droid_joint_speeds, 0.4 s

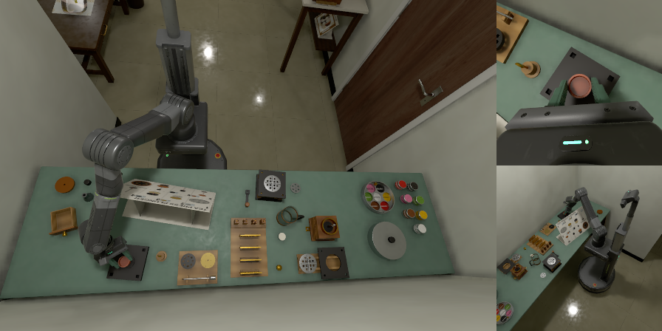R joints 23 61 64 42 41 -82, 691 -219 867, 47 27 -84, 49 -87 0, 46. Torso joints 512. Base. Camera 700 159 2003, -37 15 -92, 5 99 14

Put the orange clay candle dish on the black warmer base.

[-0.01, 0.01, 0.01, 0.00, -0.03, 0.02, 0.63, 0.000, 0.000, 0.000, 0.000]
